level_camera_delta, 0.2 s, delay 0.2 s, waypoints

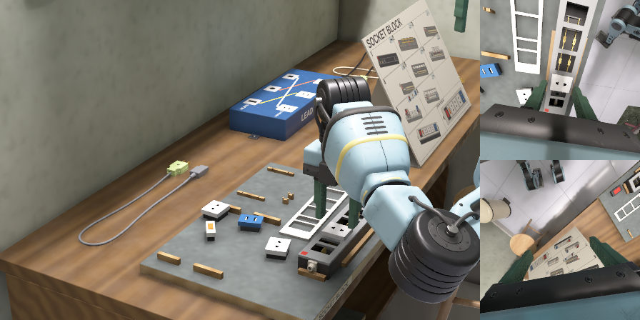R 474 408 1512, 0 100 0, -85 0 -52, 110. L 160 645 1157, 0 100 1, 84 0 -54, 50. Base. Camera 733, 0 42 91, 100 0 0

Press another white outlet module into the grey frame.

R500500500 L461497495500556501500 B500500500
